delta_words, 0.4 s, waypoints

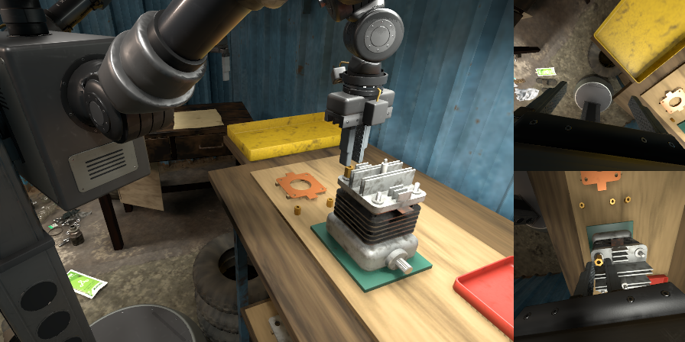R 175 245 500, 0 100 0, 88 0 47, 19. L -148 195 1023, 0 100 0, 79 0 -61, 110. Camera 1297, 0 48 88, 100 0 0

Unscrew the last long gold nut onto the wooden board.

R left 1 cw 51 L tipaway 0
